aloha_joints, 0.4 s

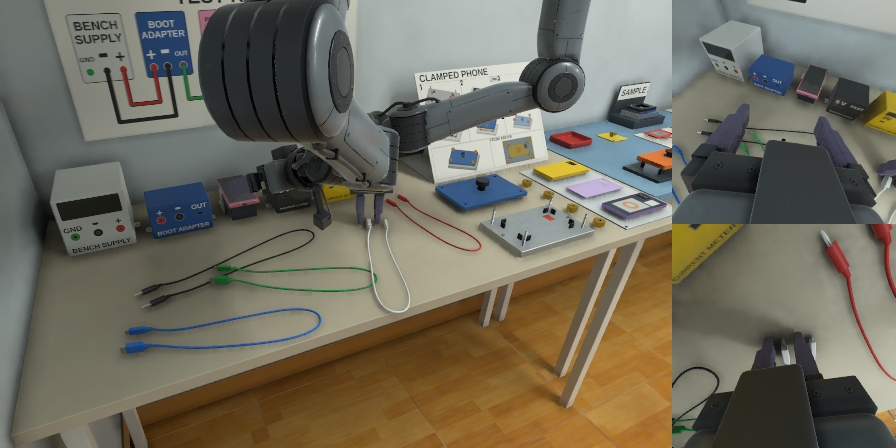R joints -10 3 -54 87 30 -77 60, 225 17 17, 0 0 -100, -58 -81 0, 29. L joints -45 44 -42 121 58 -9 15, 241 284 180, 87 10 -48, 5 -99 -13, 94. Torso joints 622. Base. Camera -410 654 543, 65 -55 -52, -64 -77 1
[-0.781, 0.770, -0.737, 2.114, 1.016, -0.166, 0.253, 1.00, -0.168, 0.051, -0.940, 1.519, 0.519, -1.350, 1.048, 0.31, 0.622, 0.000, 0.000, 0.000]

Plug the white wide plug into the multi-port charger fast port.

[-0.781, 0.771, -0.737, 2.114, 1.016, -0.166, 0.254, 1.00, -0.169, 0.052, -0.939, 1.520, 0.519, -1.348, 1.048, 0.00, 0.622, 0.000, 0.000, 0.000]
